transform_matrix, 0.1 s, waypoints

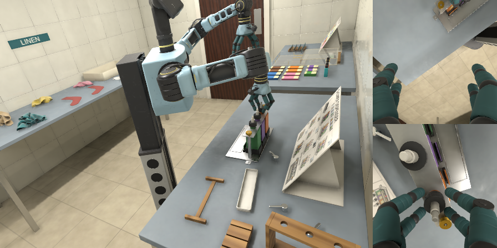R 449 60 161, 0 0 -100, -63 77 0, 30, tips 19 -23 131, 19 23 131, -19 23 131, -19 -23 131. L 438 288 401, 0 0 -100, -93 -36 0, 112, tips 19 66 131, 19 -67 131, -19 -66 131, -19 66 131. Base. Camera 153 -1004 686, -7 89 -46, 99 -1 -17
right matrix: -0.773 -0.635 -0.004 0.449 -0.635 0.773 0.000 0.060 0.003 0.002 -1.000 0.161; gripper: 0.030; thumb: 0.019 -0.023 0.131; index: 0.019 0.023 0.131; middle: -0.019 0.023 0.131; ring: -0.019 -0.023 0.131
left matrix: 0.358 -0.934 0.002 0.438 -0.934 -0.358 0.002 0.288 -0.001 -0.003 -1.000 0.401; gripper: 0.112; thumb: 0.019 0.066 0.131; index: 0.019 -0.067 0.131; middle: -0.019 -0.066 0.131; ring: -0.019 0.066 0.131
base: 0.000 0.000 0.000

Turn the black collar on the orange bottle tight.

right matrix: -0.252 -0.968 0.004 0.449 -0.968 0.252 0.000 0.060 -0.001 -0.004 -1.000 0.161; thumb: 0.019 -0.023 0.130; index: 0.019 0.023 0.130; ring: -0.019 -0.024 0.131
left matrix: 0.358 -0.934 0.003 0.438 -0.934 -0.358 0.003 0.289 -0.002 -0.004 -1.000 0.401; gripper: 0.111; ring: -0.019 0.065 0.131
